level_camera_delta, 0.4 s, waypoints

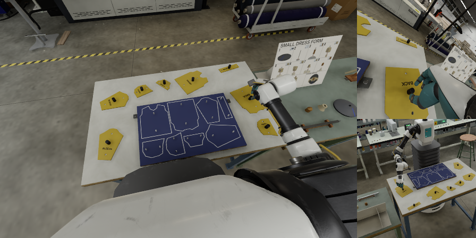R 403 595 486, 0 100 3, 20 -3 98, 13, tips 15 27 125, 15 67 125, 6 43 75, -10 40 66, -22 39 59. Base. Camera 1489, 0 87 49, 100 0 0

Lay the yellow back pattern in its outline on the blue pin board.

R500517500500499499488t500509500i501491500m500500500r500500500l500500500
